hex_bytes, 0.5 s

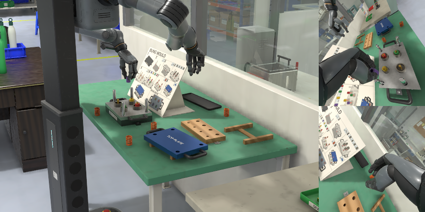R 157 576 2136, 0 100 1, 53 -1 85, 24, tips 17 26 124, 25 67 124, 6 67 124, -13 40 66. L -163 647 2307, -1 100 -1, -76 0 65, 13, tips 18 -32 124, 25 -61 124, 6 -62 125, -14 -43 56. Base. Camera 828, 0 33 94, 100 1 0

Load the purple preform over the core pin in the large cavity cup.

800800800800800800BEA800800800800800800800800800800800800BB7764A39800800800FEB800800800800800800800800800800800800800800800
